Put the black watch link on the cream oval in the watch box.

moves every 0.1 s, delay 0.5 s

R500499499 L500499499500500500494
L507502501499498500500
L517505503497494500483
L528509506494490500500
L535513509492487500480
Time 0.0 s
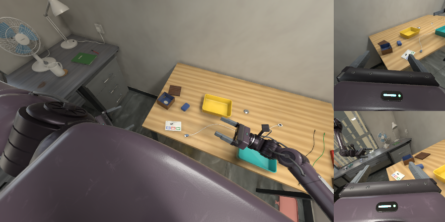C560 R563634307416507553553533578110e615591199 L449637320570529565560524424110e387548296

L537515510491485500500e511534512
L535515509491485500489
L533517507490484500500
L531516507490484500488e518542506
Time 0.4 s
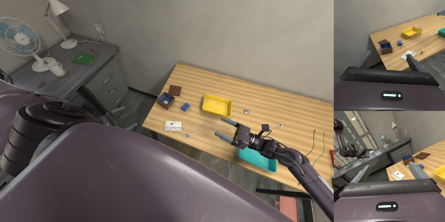C560 R563634308416507553553533578110e615591199 L457639322565532569567520428093e388552299

L529517507490484500500e518542501
L528518507490485500489e520542497
L527518507491485500500e522543493
L525519506491485500489e525545487
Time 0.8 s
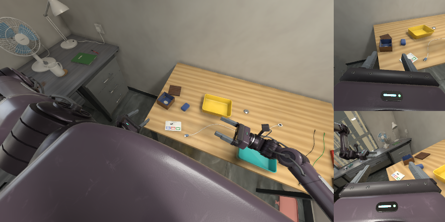C560 R563634307416507553553533578110e614591199 L472646327548542577582511443071e394569303

L524520505490485501500e527544483
L524521506490485500494e530542479
L524523506491484500500e534541476
L523526506491485500500e539537476
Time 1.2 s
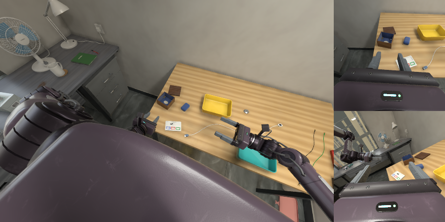C560 R563634307416507553553533578110e614591199 L485655331529554579593503463048e403588302

L522528505490485500500e541530483
L521530505490485500500e542522492
L518530505492486500500e537515497
L514529503493488500500
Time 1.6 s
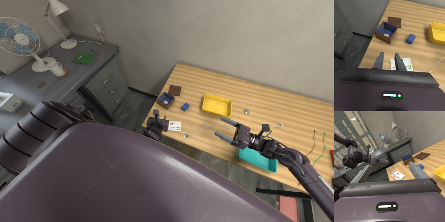C560 R563634307416507553553533578110e614591199 L496665334511565575599500486031e416607293

L509524502494491499500
L505517501496494499500
L502510500498497500500
hold
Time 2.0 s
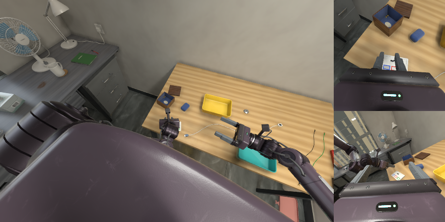C560 R563634307416507553553533578110e614591199 L505678337494575566600500509031e433618288

hold
hold
hold
hold
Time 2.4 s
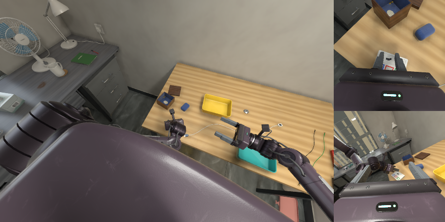C560 R563634307416507553553533578110e614591199 L508687338488579560598500520031e440620285

L498499499
hold
L498499499
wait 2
L499504500
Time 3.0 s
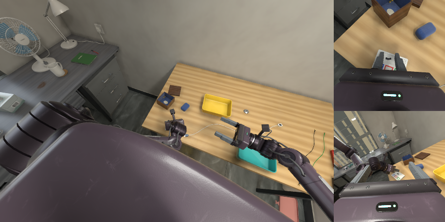C560 R563634307416507553553533578110e614591199 L508687338488579560598500519031e440620285

L499510501500500499500
L499513500
L499513499
L499511499
L500508499500501500500
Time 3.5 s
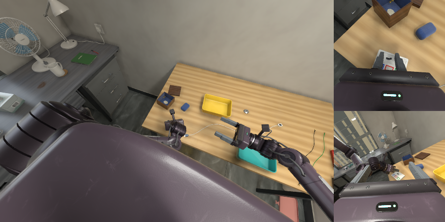C560 R563634307416507553553533578110e614591199 L508687338488579560598500519031e440621285

L499504500
L499502500
hold
hold
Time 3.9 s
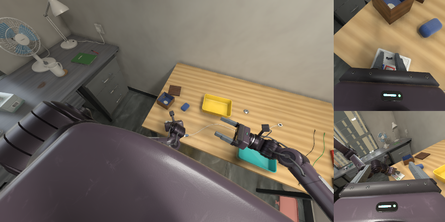C560 R563634307416507553553533578110e614591199 L508693338488579560598500519031e440621282

L499500499500500500470
hold
hold
hold
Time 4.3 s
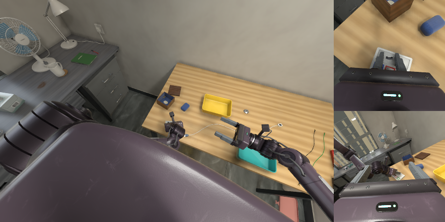C560 R563634307416507553553533578110e614591199 L508695338489579560598500519031e440622281

hold
hold
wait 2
L498491503500502499500
L497481509500504499500
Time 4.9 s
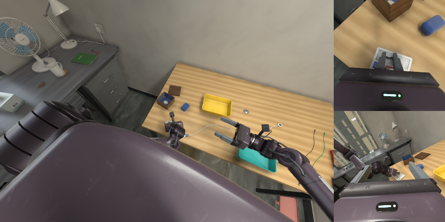C560 R563634307416507553553533578110e614591199 L508695338489579560598500519019e440622281

L495475520499509500500
L493475530499515500500
L493479535499518500500
L493484535499518500500
L492487535499519499500
L492490534499519499500
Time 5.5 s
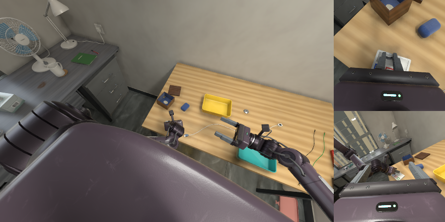C560 R563634307416507553552533578110e614591199 L507689341492580560599499514019e434620284

L492492534499519500500e502502494
L492494535499518500500
L492496537499518499500
L492498537499518500500
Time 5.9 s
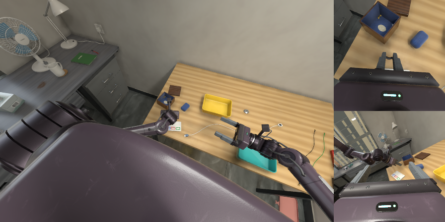C560 R563634307416507553553533578110e614591199 L505681356507581559599501487019e424617280

L493502530499515500500
L495505522499510500500
L497504511
L498500502500501500500
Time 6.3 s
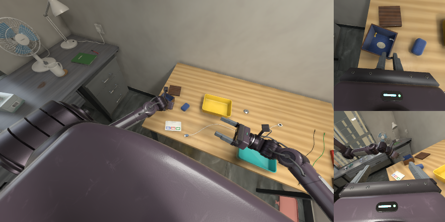C560 R563634307416507553553533578110e614591199 L501678372523581554592500460019e426617281

L499499498
hold
hold
hold
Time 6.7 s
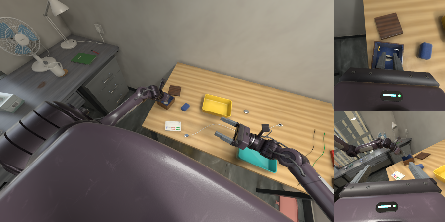C560 R563634307416507553553533578110e614591198 L499679384533582547582500443019e428615289

L500500499
L501500499
hold
hold
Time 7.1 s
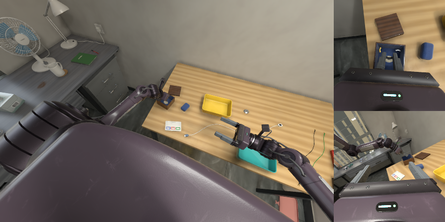C560 R563634307416507553553533578110e614591199 L499679385533582547582500443019e428615290

hold
L499508499
L499518498e506503500
L500523498501501500500e508503500
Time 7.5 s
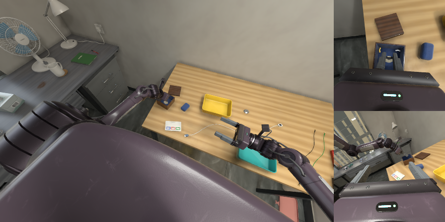C560 R563634307416507553553533578110e614591199 L499680385533582547582500443019e428615290

L500524499e509502501
L500520499
L500515498
L499509499
L499505499
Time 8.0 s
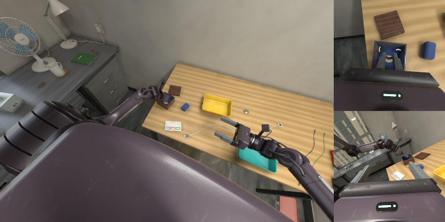C560 R563634307416507553553533578110e614591199 L499685384533582547582500443019e430616289

hold
hold
hold
hold
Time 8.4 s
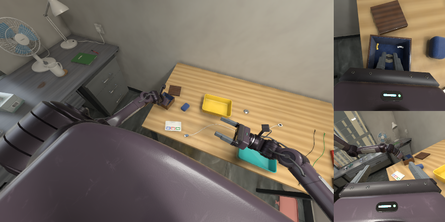C560 R563634307416507553553533578110e614591199 L499694384533582547582500442019e432617290

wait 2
L500498499
hold
L499499499
hold
L499499499500500500510
L499499499500500500507
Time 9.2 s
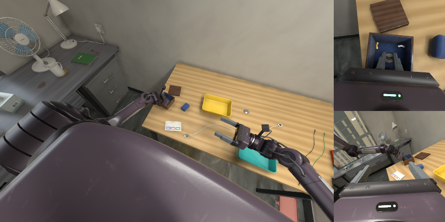C560 R563634307416507553553533578110e614591199 L499695384533582547582500442019e433617290

hold
hold
hold
hold
L500496499
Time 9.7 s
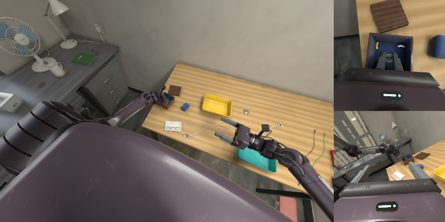C560 R563634307416507553553533578110e614591199 L499694384533582547582500442019e432617290

L500490499
L498482499
L497474497
L496468494501500499500e489499493
L494464491503500498500e486499488
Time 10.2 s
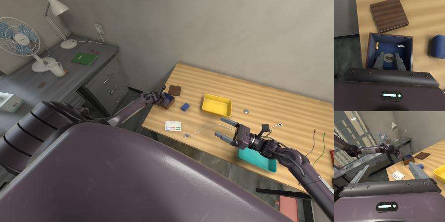C560 R563634307416507553553533578110e614591199 L499694384533582547582500442029e432617290

L491463487503499497528
L488465483503499497500
L487472483503500498540
L489481485503500498540
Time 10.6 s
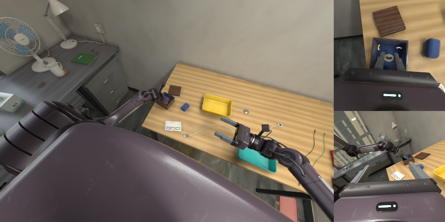C560 R563634307416507553553533578110e614591199 L498683383534581548582500442026e428616288

L493489490502500499540
L497495495500500500540
R500500499 L499498499500500500540e503502499
L500500500500500500540
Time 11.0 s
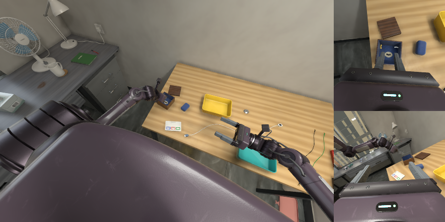C560 R563634307416507553553533578110e614591199 L494668376536578552582500443026e418613280

L500500499500500500539
hold
hold
hold
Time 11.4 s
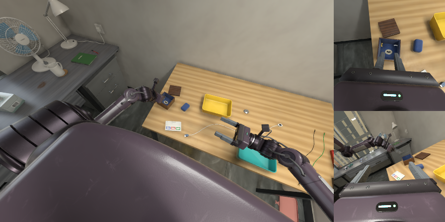C560 R563634307416507553553533578110e614591199 L492665374537576553582500443032e415613277

hold
hold
hold
hold
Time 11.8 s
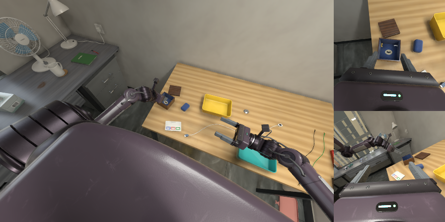C560 R563634307416507553553533578110e614591199 L492665374537577553582500443071e415613277

hold
hold
hold
hold
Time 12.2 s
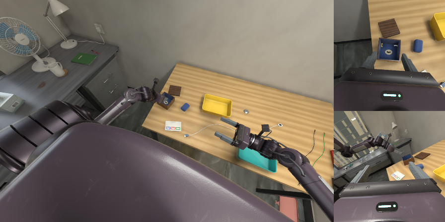C560 R563634307416507553553533578110e614591199 L492665374537577553582500443071e415613277

hold
hold
hold
hold
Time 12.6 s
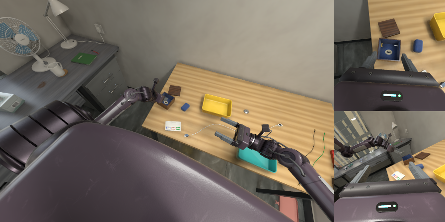C560 R563634307416507553553533578110e614591199 L492665374537577553582500443071e415613277

done
